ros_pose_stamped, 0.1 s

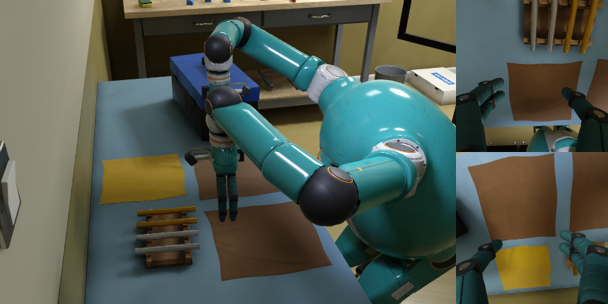R 433 -128 172, 0 0 -100, 0 100 0, 93, tips 0 -58 146, 12 53 147, -12 53 147. L 455 183 160, 0 0 -100, 0 -100 0, 93, tips 0 58 146, 12 -53 147, -12 -53 147. Base. Camera 548 1032 788, -10 -86 -51, -99 12 0
right_pose: {position: {x: 0.4334, y: -0.1283, z: 0.1716}, orientation: {x: 0.000, y: 1.000, z: -0.001, w: 0.000}}
right_gripper: {position: 0.0931}
right_thumb: {thumb_x: 0.0000, thumb_y: -0.0576, thumb_z: 0.1458}
right_index: {index_x: 0.0115, index_y: 0.0526, index_z: 0.1469}
right_middle: {middle_x: -0.0115, middle_y: 0.0526, middle_z: 0.1469}
left_pose: {position: {x: 0.4550, y: 0.1828, z: 0.1604}, orientation: {x: -1.000, y: 0.000, z: 0.001, w: 0.000}}
left_gripper: {position: 0.0933}
left_thumb: {thumb_x: 0.0000, thumb_y: 0.0576, thumb_z: 0.1460}
left_index: {index_x: 0.0115, index_y: -0.0528, index_z: 0.1469}
left_middle: {middle_x: -0.0115, middle_y: -0.0528, middle_z: 0.1469}
base: {forward: 0.0000, left: 0.0000, turn_left: 0.000}

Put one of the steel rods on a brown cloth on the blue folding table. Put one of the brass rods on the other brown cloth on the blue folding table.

right_pose: {position: {x: 0.4528, y: -0.1087, z: 0.1646}, orientation: {x: 0.000, y: 1.000, z: 0.000, w: 0.001}}
right_gripper: {position: 0.0773}
right_thumb: {thumb_x: 0.0000, thumb_y: -0.0506, thumb_z: 0.1458}
right_index: {index_x: 0.0115, index_y: 0.0417, index_z: 0.1469}
right_middle: {middle_x: -0.0115, middle_y: 0.0417, middle_z: 0.1469}
left_pose: {position: {x: 0.4720, y: 0.1834, z: 0.1544}, orientation: {x: -1.000, y: 0.000, z: 0.000, w: 0.000}}
left_gripper: {position: 0.0785}
left_thumb: {thumb_x: 0.0000, thumb_y: 0.0516, thumb_z: 0.1460}
left_index: {index_x: 0.0115, index_y: -0.0418, index_z: 0.1469}
left_middle: {middle_x: -0.0115, middle_y: -0.0418, middle_z: 0.1469}
